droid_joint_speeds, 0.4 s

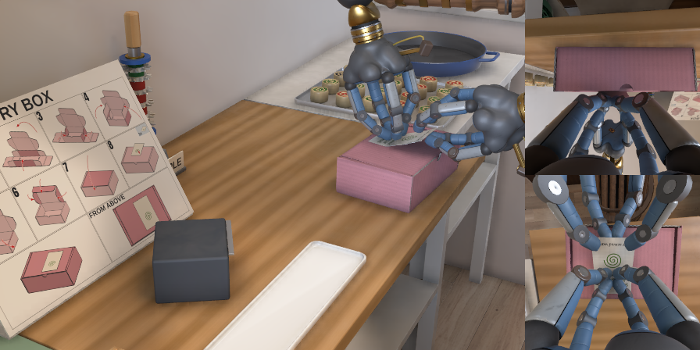R joints -19 26 13 62 -1 -107 -31, 614 -102 93, -34 3 -94, 72 65 -24, 8, tips 0 -15 179, 15 0 179, 0 12 177, -12 -1 177. L joints -84 -9 22 87 -61 -57 40, 531 -95 100, 88 -7 -47, -28 73 -62, 27, tips 0 9 176, 10 -3 178, 0 -38 178, -38 0 178. Torso joints 625. Base. Camera 158 1192 647, 45 -78 -43, -87 -50 -1

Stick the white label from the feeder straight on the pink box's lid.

[0.00, 0.02, 0.00, -0.03, 0.00, 0.01, 0.00, 0.87, 0.000, 0.000, 0.000, 0.000, 0.000, 0.000, -0.001, 0.003, 0.002, -0.005, 0.001, 0.000, -0.19, -0.15, -0.13, 0.15, 0.02, -0.29, 0.15, 0.85, 0.000, 0.000, 0.000, 0.000, 0.000, 0.000, 0.000, 0.000, 0.000, -0.003, 0.000, 0.001, -0.001, 0.000, 0.000, 0.000]
